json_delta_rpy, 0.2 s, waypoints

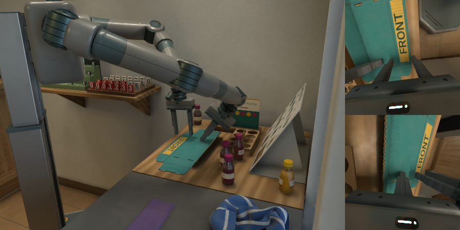R 621 -132 20, -41 41 -82, -58 57 58, 0. L 549 -65 35, 6 -6 -100, -71 70 -9, 66. Base. Camera 108 -1287 561, 29 90 -32, 95 -31 -4

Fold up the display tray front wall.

{"right": {"position": {"x": -1.3, "y": 0.2, "z": -9.0}, "rotation": {"roll": -0.1, "pitch": -0.4, "yaw": -0.1}}, "left": {"position": {"x": -0.2, "y": 3.0, "z": -1.4}, "rotation": {"roll": 0.8, "pitch": 0.4, "yaw": 0.0}}, "base": {"forward": 0.1, "left": 0.0, "turn_left": 0.0}}
